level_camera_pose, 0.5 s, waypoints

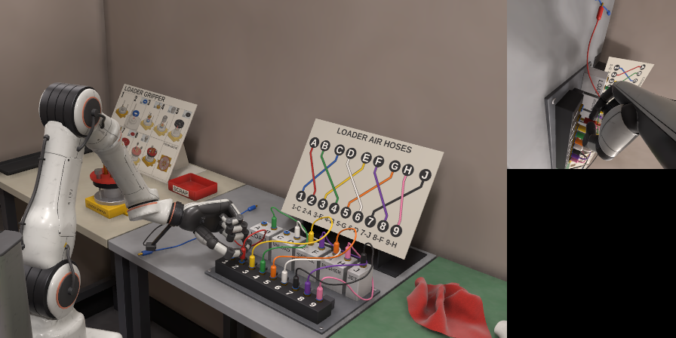R -4 811 1475, 76 40 -52, 57 0 82, 0, tips 25 53 154, 26 79 156, 9 64 89, -14 61 80, -31 59 72. Base. Camera 890, 1 36 93, 100 -2 0
R499703619576540448557500582000t500500500i500500500m500500500r500500500l500500500 B500500500

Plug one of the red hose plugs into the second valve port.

R499705617577540451557492582000t504524487i504477485l501500500
